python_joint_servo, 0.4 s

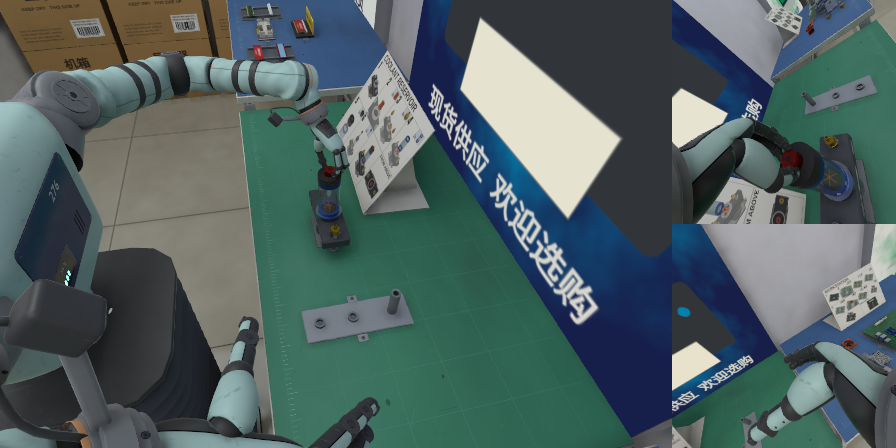R joints -3 93 54 129 -108 90 -89, 363 -302 529, 44 75 -48, 70 -63 -33, 81, tips 13 -10 103, 18 89 104, 3 90 105. L joints 42 67 -33 97 108 -72 -1, 509 282 208, 1 0 -100, -65 76 -1, 16, tips 12 -26 103, 19 -56 105, 5 -53 103. Torso joints 312. Base. Camera 352 -412 801, 17 65 -74, 98 -22 3
right.servo_j([-0.060, 1.620, 0.946, 2.247, -1.892, 1.577, -1.559])
right.gripper.move(0.081)
right.move_thumb(0.013, -0.010, 0.103)
right.move_index(0.018, 0.089, 0.104)
right.move_middle(0.003, 0.090, 0.105)
left.servo_j([0.740, 1.168, -0.585, 1.695, 1.882, -1.248, -0.019])
left.gripper.move(0.016)
left.move_thumb(0.012, -0.026, 0.103)
left.move_index(0.019, -0.056, 0.105)
left.move_middle(0.005, -0.053, 0.103)
torso.move(0.312)
base.move(0.000, 0.000, 0.000)

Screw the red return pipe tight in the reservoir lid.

right.servo_j([-0.060, 1.615, 0.953, 2.249, -1.893, 1.584, -1.563])
left.servo_j([0.813, 1.084, -0.582, 1.502, 2.194, -1.504, -0.443])
left.gripper.move(0.001)
left.move_thumb(0.016, -0.052, 0.091)
left.move_index(0.018, -0.044, 0.101)
left.move_middle(0.005, -0.046, 0.100)
